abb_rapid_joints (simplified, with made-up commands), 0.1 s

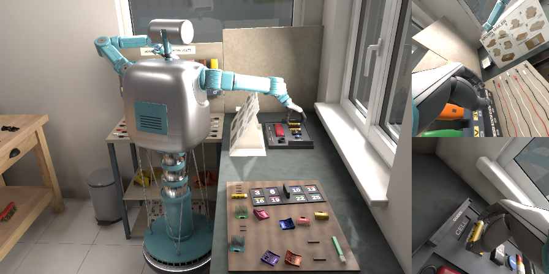R joints 76 57 -94 69 48 -67 100, 537 -543 48, 0 2 -100, 32 -95 -2, 60, tips 15 8 124, 21 83 126, 4 84 125. L joints 140 63 -112 132 108 -54 13, 372 159 353, 0 0 -100, -58 82 0, 30, tips 15 -24 125, 21 -69 125, 4 -69 125. Torso joints 326. Base. Camera -1357 -866 878, 81 39 -44, 41 -91 -5
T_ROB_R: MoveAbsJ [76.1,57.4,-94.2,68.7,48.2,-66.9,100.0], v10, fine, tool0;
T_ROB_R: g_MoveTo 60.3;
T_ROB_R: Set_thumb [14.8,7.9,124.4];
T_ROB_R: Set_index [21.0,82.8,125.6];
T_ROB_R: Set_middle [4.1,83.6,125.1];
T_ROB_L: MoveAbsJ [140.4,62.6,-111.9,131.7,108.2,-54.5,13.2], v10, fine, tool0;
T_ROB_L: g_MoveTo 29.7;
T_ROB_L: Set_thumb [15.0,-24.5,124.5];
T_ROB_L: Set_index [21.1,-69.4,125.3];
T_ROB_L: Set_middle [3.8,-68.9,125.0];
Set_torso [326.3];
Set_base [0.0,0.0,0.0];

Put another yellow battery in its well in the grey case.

T_ROB_R: MoveAbsJ [75.4,57.0,-94.2,68.1,47.9,-66.2,100.4], v60, fine, tool0;
T_ROB_R: g_MoveTo 45.4;
T_ROB_R: Set_thumb [15.8,21.9,123.5];
T_ROB_R: Set_index [20.5,72.9,125.0];
T_ROB_R: Set_middle [4.2,79.6,124.4];
T_ROB_L: g_MoveTo 29.9;
T_ROB_L: Set_thumb [15.2,-23.8,124.6];
T_ROB_L: Set_index [21.1,-68.8,125.3];
T_ROB_L: Set_middle [3.8,-69.0,125.0];
